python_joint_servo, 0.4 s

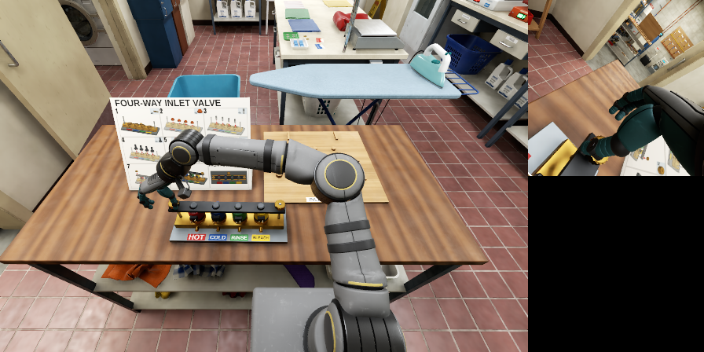R joints 3 64 86 84 -50 50 -20, 353 440 975, -1 7 -100, -9 99 7, 53, tips 27 -1 103, 20 65 105, 5 65 105. Torso joints 512. Base. Camera 15 158 1481, 65 1 -76, 1 -100 0
arm.servo_j([0.048, 1.111, 1.494, 1.473, -0.880, 0.865, -0.348])
arm.gripper.move(0.053)
arm.move_thumb(0.027, -0.001, 0.103)
arm.move_index(0.020, 0.065, 0.105)
arm.move_middle(0.005, 0.065, 0.105)
torso.move(0.512)
base.move(0.000, 0.000, 0.000)

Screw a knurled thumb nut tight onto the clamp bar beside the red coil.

arm.servo_j([0.064, 1.189, 1.545, 1.410, -0.834, 0.976, -0.554])
arm.gripper.move(0.027)
arm.move_thumb(0.014, 0.026, 0.102)
arm.move_middle(0.005, 0.064, 0.105)
